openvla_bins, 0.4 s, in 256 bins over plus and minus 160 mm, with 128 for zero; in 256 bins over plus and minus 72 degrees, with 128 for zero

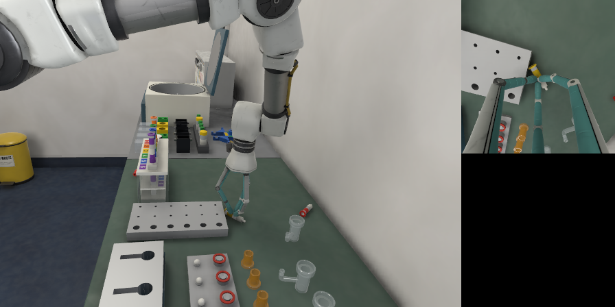R 11 170 886, -11 90 42, 99 14 -3, 5, tips 0 -9 199, 8 4 200, -8 4 200. Base. Camera 541, 8 -91 -40

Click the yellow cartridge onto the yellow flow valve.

132 133 127 128 128 128 8 128 128 128 128 128 128 128 128 128 128 128 128
